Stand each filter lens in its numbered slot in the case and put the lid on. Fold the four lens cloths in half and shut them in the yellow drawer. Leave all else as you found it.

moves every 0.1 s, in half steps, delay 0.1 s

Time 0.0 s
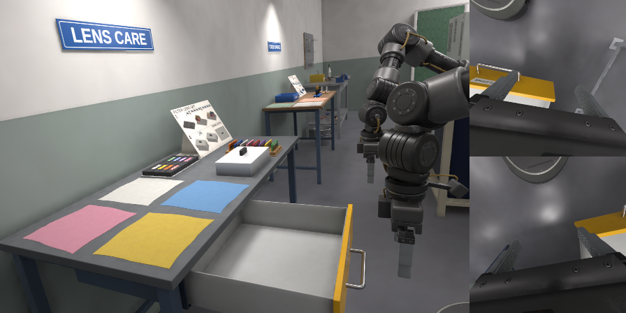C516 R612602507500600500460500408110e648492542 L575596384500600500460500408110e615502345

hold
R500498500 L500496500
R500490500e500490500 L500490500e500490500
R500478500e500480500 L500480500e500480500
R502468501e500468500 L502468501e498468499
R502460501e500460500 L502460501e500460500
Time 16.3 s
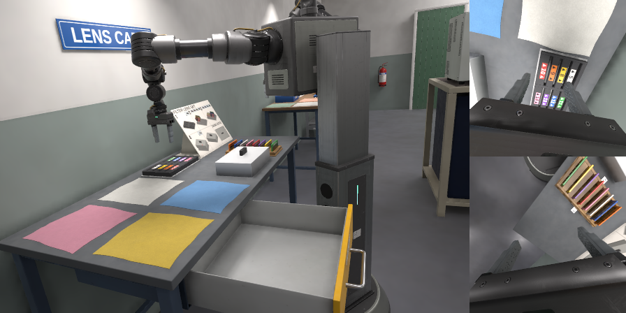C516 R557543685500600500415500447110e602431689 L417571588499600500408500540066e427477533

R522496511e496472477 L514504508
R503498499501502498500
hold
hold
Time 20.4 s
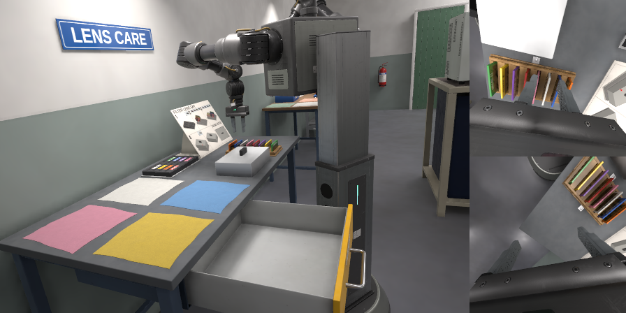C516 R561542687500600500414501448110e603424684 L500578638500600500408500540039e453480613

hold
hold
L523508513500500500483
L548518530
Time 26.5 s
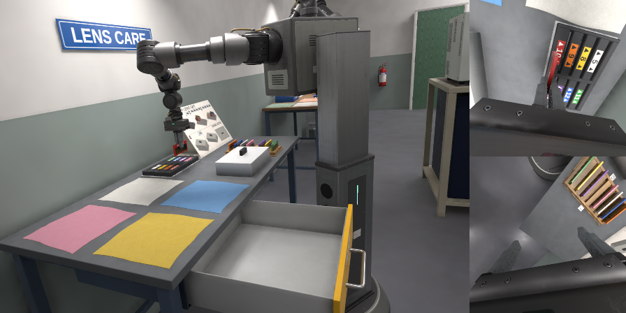C516 R561542687500600500414501448110e603424684 L427582601500600500408500540005e426482548

L458550477
L480558490
L493546497
L500526500
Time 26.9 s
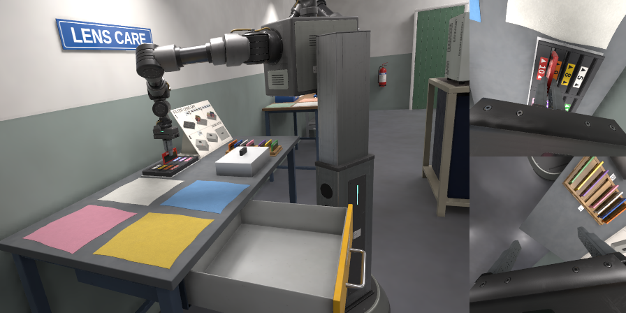C516 R561542687500600500414501448110e603424684 L417590595500600499408501540005e426486546

hold
hold
hold
hold
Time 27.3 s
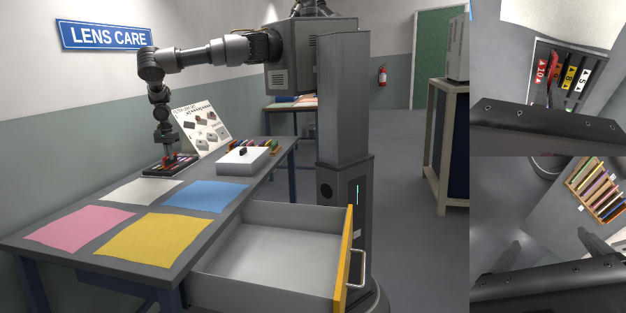C516 R561542687500600500414501448110e603424684 L417593595500600500408500540005e426488547

L500502500
L500504500
L500508500
L500510500
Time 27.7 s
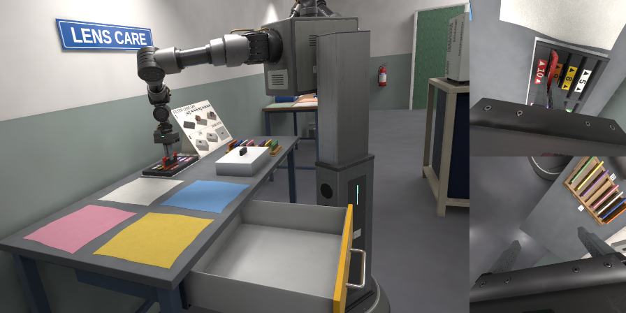C516 R561542687500600500414501448110e603424684 L417594595500600500408500540005e426488547

L502512501
L502512501502500501500
L500512500
L500512500
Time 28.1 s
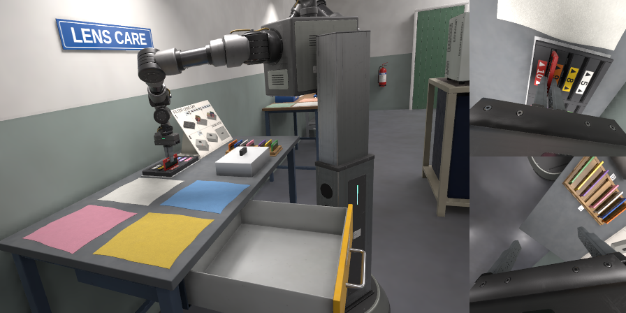C516 R561542687500600500414501448110e603424684 L417596596500600500408500540005e426489548

L500510500
L502512501
L500512500
L500512500
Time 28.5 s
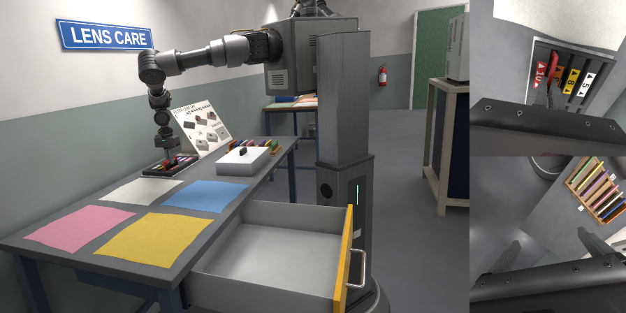C516 R561542687500600500414501448110e603424684 L417599596500600500408500540005e426491548

L500512500500498500500
L502512501
L501508503
L500506500
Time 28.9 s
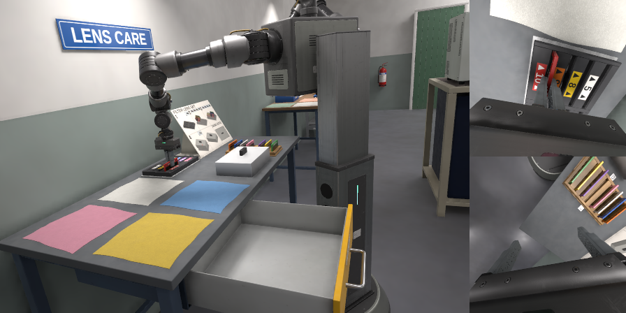C516 R561542687500600500414501448110e603424684 L417601596500600500408500539005e426492549

hold
L500500500
hold
hold
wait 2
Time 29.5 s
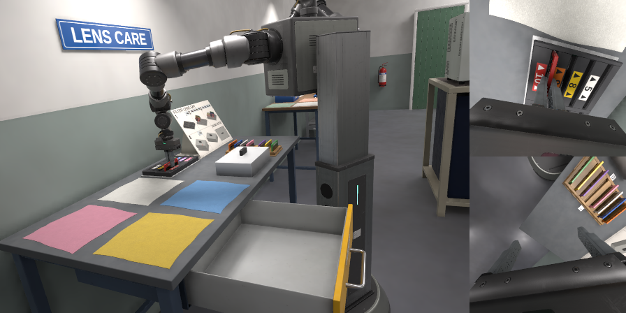C516 R561542687500600500414501448110e603424684 L417602596500600500408500539005e426492549

hold
L500500500500500500517
hold
hold
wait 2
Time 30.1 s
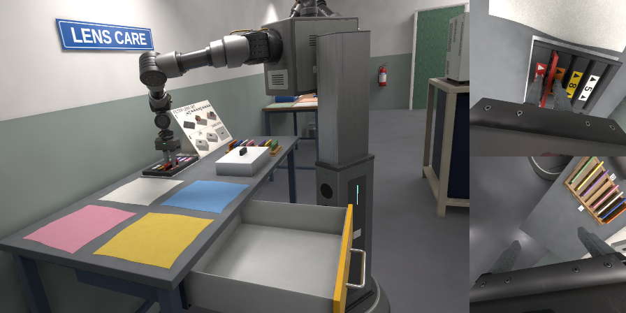C516 R561542687500600500414501448110e603424684 L417602596500600500408500539022e426493549

hold
L500476500
L502452501
L509428510
L522422520
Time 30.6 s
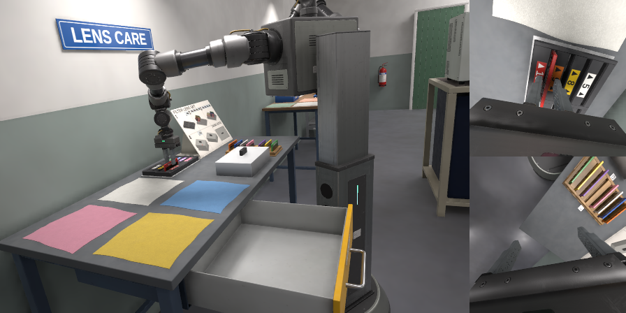C516 R561542687501600500414501448110e603424684 L417597596500600500408500539022e426490548

L544440541
L563468562
L574492573e503494572
L575500576
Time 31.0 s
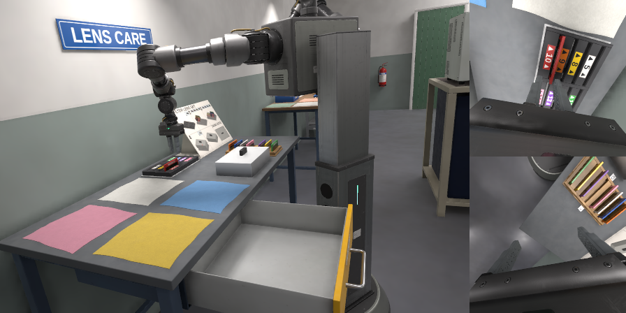C516 R561542687500600500414501448110e603424684 L424586603500600501408499539022e426486550

L576500574
L577500570
L579498573
L577500572e522504584
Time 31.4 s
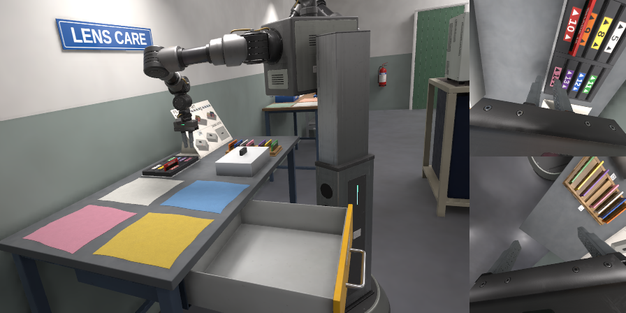C516 R561542687501600500414501448110e603424684 L439586617500600500408500539022e428486566

L578500574e528502591
L576500574e532502591
L576500574
L577500572
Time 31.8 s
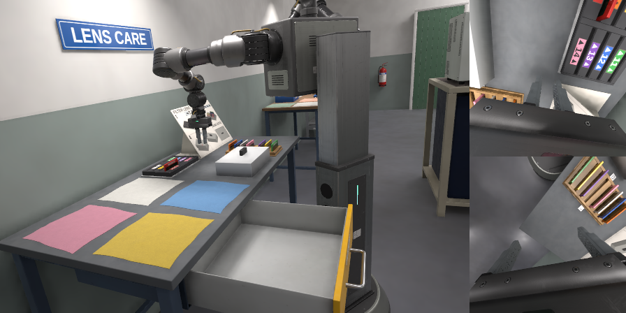C516 R561542687500600500414501448110e603424683 L454586632500600500408500539022e433487583

L577498572
L574498573
L574500573
L576500574e562504581
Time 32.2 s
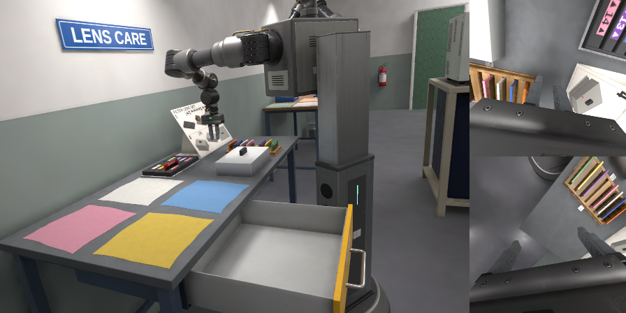C516 R561542687500600500414501448110e603425683 L469586646500600500408500539022e442489600

L577502572
L575504571
L558526554
L539546537
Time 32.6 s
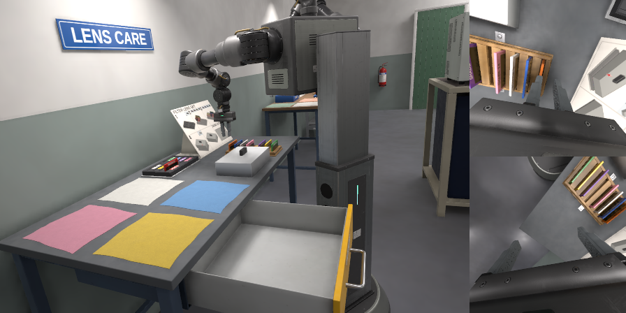C516 R561542687500600500414501448110e603424684 L484586660500600500408500539022e455490615

L516554515
L505546504
L498526499502502501500
hold
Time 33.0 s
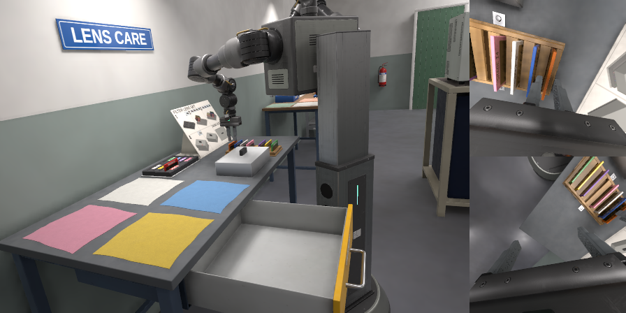C516 R561542687500600500414501448110e603424684 L489595665500600500408500539022e461497620

hold
hold
L500510500
L498520499
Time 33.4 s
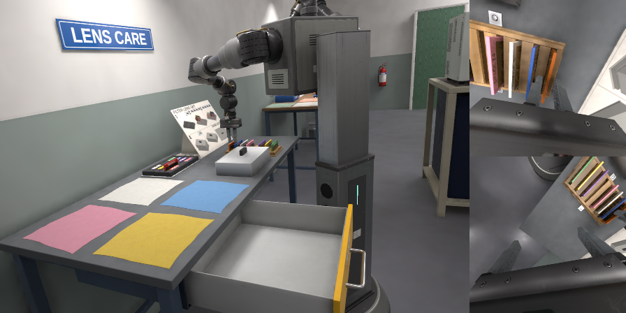C516 R562542687500600500414500448110e603424684 L489597665499600500408499540022e462498619

L499528497498500499500
L500524500
L502516501
L502506501
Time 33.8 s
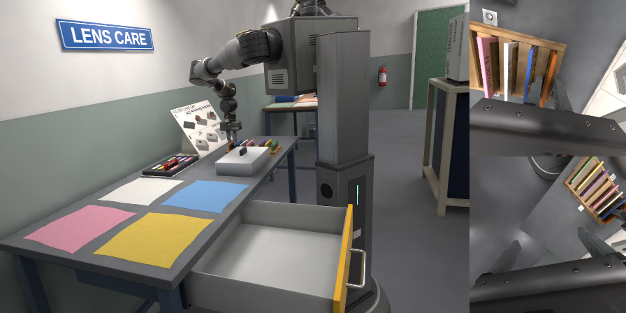C516 R561542687500600500414501448110e603424684 L489601665500600500408500540022e463501620

hold
hold
hold
L500500500501498498478
hold
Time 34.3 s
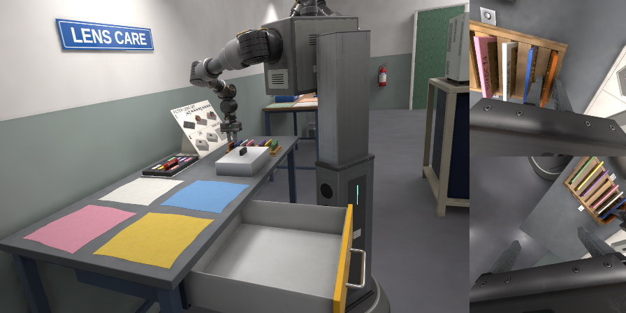C516 R561542687500600500414501448110e603424684 L489602665500600500408500540022e463502620

L500500500500500500500
hold
hold
hold
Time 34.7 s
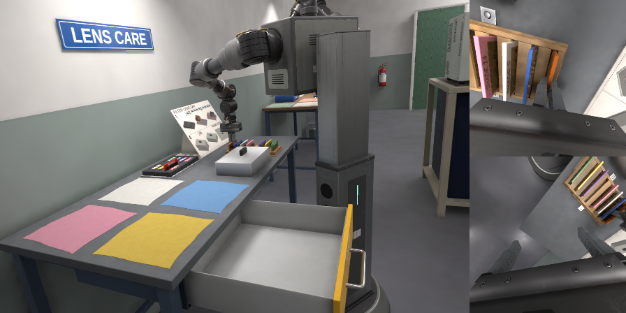C516 R561542687500600500414501448110e603424684 L489602665500600500408500540005e463502620

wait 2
L501478498e495478502
L501452498
L498422499
L493410495
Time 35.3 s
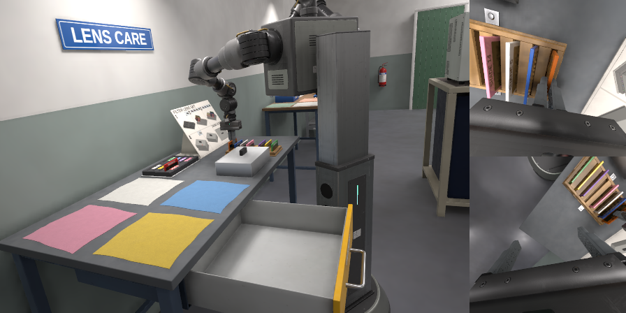C516 R561542687501600500414501448110e603424684 L489598665500600500408500540005e462498620

L472420478
L451442456
L431472442
L422490436e439480432
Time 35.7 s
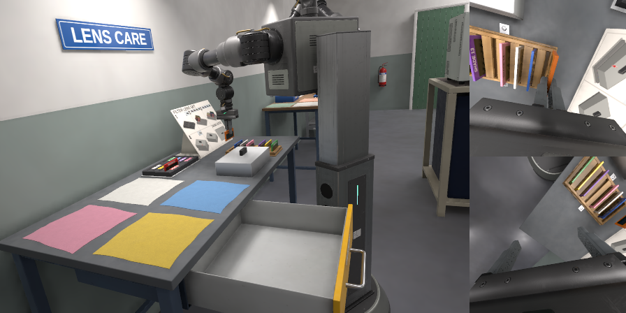C516 R562542687500600500414500448110e603424684 L485583661500600500408500540005e454489615

L419500433
L421498434
L422498432
L422500432
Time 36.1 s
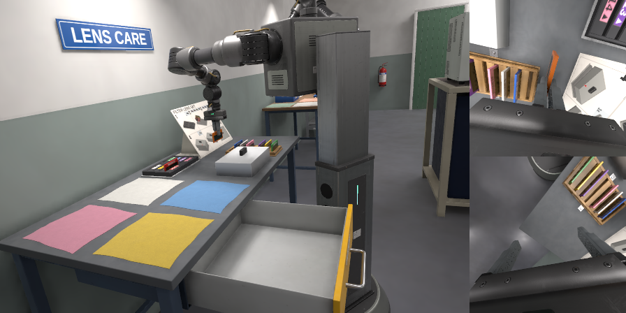C516 R561542687500600500414501448110e603424684 L469582648500600500408500540005e443486601

L419500433
L419500433e463490420
L419500433e466486424
L421500434
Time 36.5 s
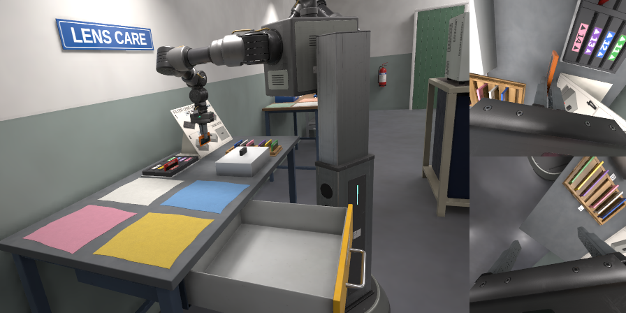C516 R561542687500600500414500448110e603424684 L453582635500600500408500540005e434485585

L421498434
L421498434
L421500434
L421500434
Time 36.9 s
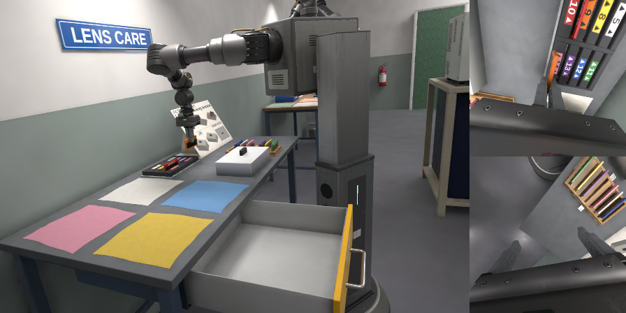C516 R561542687500600500414500448110e603424684 L437582622500600500408500540005e429484569

L419500433
L419498433e490492438
L421502434
L426508438
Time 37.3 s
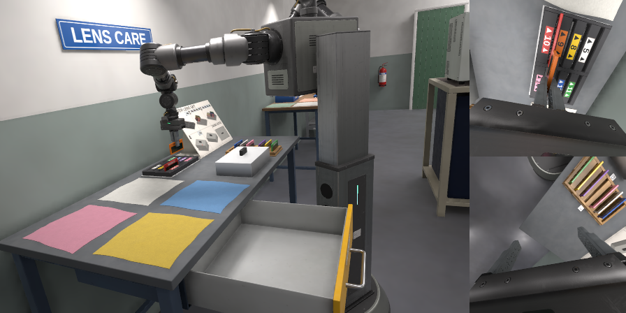C516 R561542687500600500414501448110e603424684 L421582609501600500408501540005e426483556

L443532453
L466554473
L486558488
L495546496
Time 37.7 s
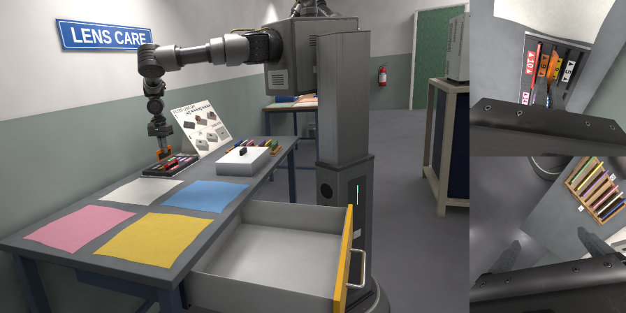C516 R561542687500600500414501448110e603424684 L410587599501600500408501540005e426486550

L500524500
L502508501
hold
hold
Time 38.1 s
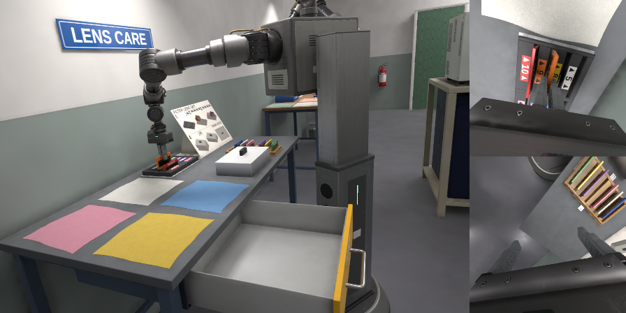C516 R561542687500600500414501448110e603424684 L409594599500600500408500540005e426489551

hold
L500502500
L500504500
L502508501
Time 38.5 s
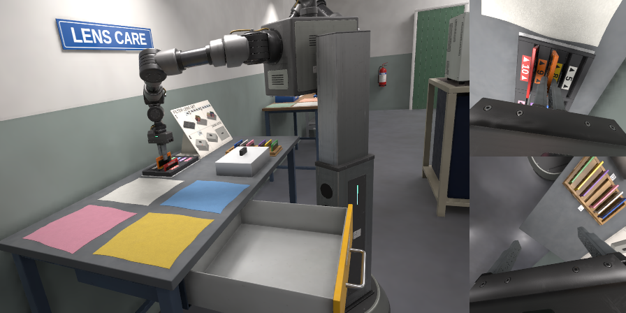C516 R561542687500600500414501448110e603424684 L409594599500600500408500540005e426489551

L502510501
L502512501
L500512500
L500512500
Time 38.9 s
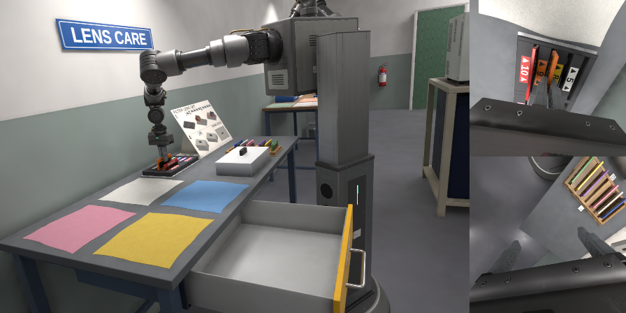C516 R561542687500600500414501448110e603424684 L409596599500600500408500540005e426491552

L500510500
L500510500
L500510500
L501512498
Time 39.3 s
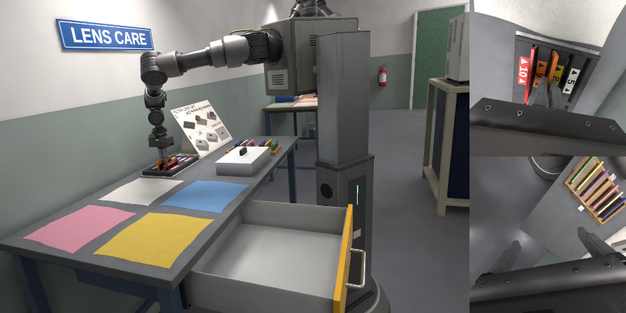C516 R561542687500600500414501448110e603424684 L409598599500600500408500540005e426492553

L503512499
L502512501502500501500
L501510503
L500508500
